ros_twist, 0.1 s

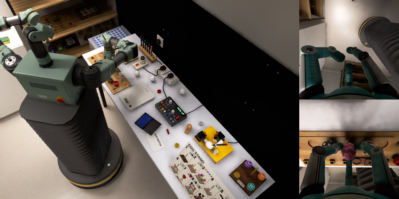R 537 -113 56, 0 0 -100, -97 -26 0, 34, tips 0 -25 146, 21 12 146, -22 13 146. L 419 302 266, 0 0 -100, -1 -100 0, 10, tips 0 0 147, 16 -10 109, -16 -10 108. Base. Camera -676 -668 1362, 57 12 -81, 19 -98 0

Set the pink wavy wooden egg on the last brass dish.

right_twist: {linear: {x: -0.052, y: -0.183, z: 0.155}, angular: {x: 0.00, y: 0.00, z: 0.00}}
right_gripper: {position: 0.020}
right_thumb: {thumb_x: 0.000, thumb_y: 0.000, thumb_z: 0.000}
right_index: {index_x: 0.000, index_y: 0.000, index_z: 0.000}
right_middle: {middle_x: 0.000, middle_y: 0.000, middle_z: 0.000}
left_twist: {linear: {x: 0.000, y: 0.000, z: 0.000}, angular: {x: 0.00, y: 0.00, z: 0.00}}
left_gripper: {position: 0.010}
left_thumb: {thumb_x: 0.000, thumb_y: 0.000, thumb_z: 0.000}
left_index: {index_x: 0.000, index_y: 0.000, index_z: 0.000}
left_middle: {middle_x: 0.000, middle_y: 0.000, middle_z: 0.000}
cmd_vel: {linear: {x: 0.000, y: 0.000}, angular: {z: 0.00}}
